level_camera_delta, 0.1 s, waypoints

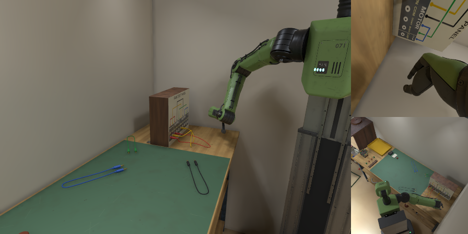R 270 358 1269, 48 26 84, -84 -15 53, 9, tips 15 30 124, 15 64 125, 6 44 74, -10 40 66. Base. Camera 478, 0 28 96, 100 -1 0

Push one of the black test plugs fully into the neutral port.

R499500499500500499501t500500500i499500500m500500499r500500499 B481499584
